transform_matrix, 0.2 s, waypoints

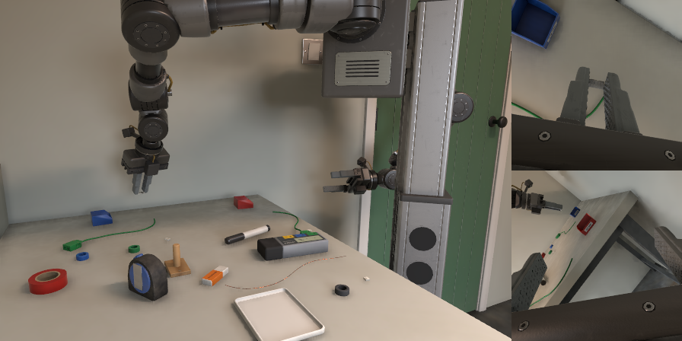R 137 -207 53, 93 37 -3, 27 -75 -60, 110. L 617 188 93, 40 -24 -88, -52 -85 0, 16. Base. Camera 27 1042 342, 28 -94 -20, -96 -29 0
right matrix: 0.245 0.274 0.930 0.137 -0.546 -0.753 0.366 -0.207 0.801 -0.598 -0.035 0.053; gripper: 0.110
left matrix: 0.754 -0.521 0.401 0.617 -0.462 -0.853 -0.241 0.188 0.468 -0.003 -0.884 0.093; gripper: 0.016
base: 0.000 0.000 0.000

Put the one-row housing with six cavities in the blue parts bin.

left matrix: 0.686 -0.629 0.366 0.666 -0.557 -0.778 -0.291 0.210 0.467 -0.004 -0.884 0.086; gripper: 0.010
